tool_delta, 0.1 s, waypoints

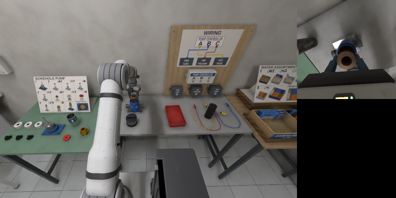R -119 611 717, 0 100 0, 96 0 -29, 55. Base. Head -91 41. Camera 749, 0 66 75, 100 0 0

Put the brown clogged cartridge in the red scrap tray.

R500500459500500499490 B500500499
